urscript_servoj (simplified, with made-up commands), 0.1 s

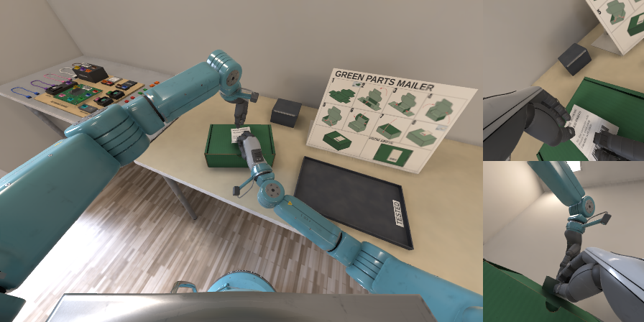R joints 27 15 -52 98 -70 -35 100, 569 4 907, 81 37 -46, 50 0 87, 0, tips 15 41 124, 21 52 125, 4 54 126. L joints 87 4 -70 57 56 -75 31, 636 8 936, -16 6 -98, -93 32 17, 13, tips 15 -33 124, 21 -61 126, 4 -61 125. Torso joints 271. Base. Head 0 52. Camera 158 0 1318, 62 0 -79, 0 -100 0
right: servoj([0.4758, 0.2590, -0.9038, 1.7174, -1.2299, -0.6175, 1.7379])
right: rq_move(255)
right: set_thumb([0.015, 0.041, 0.124])
right: set_index([0.021, 0.052, 0.125])
right: set_middle([0.004, 0.054, 0.126])
left: servoj([1.5166, 0.0727, -1.2294, 0.9945, 0.9695, -1.3144, 0.5428])
left: rq_move(222)
left: set_thumb([0.015, -0.033, 0.124])
left: set_index([0.021, -0.061, 0.126])
left: set_middle([0.004, -0.061, 0.125])
set_torso([0.271])
set_base([0.000, 0.000, 0.0000])
set_head([0.0014, 0.9046])

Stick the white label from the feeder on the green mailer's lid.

right: servoj([0.4748, 0.2587, -0.9049, 1.7144, -1.2329, -0.6183, 1.7416])
right: set_thumb([0.015, 0.047, 0.122])
right: set_index([0.020, 0.047, 0.123])
right: set_middle([0.004, 0.053, 0.125])
left: servoj([1.5153, 0.0738, -1.2297, 0.9953, 0.9691, -1.3127, 0.5422])
left: rq_move(221)
left: set_middle([0.004, -0.061, 0.126])
set_base([0.000, 0.000, 0.0001])
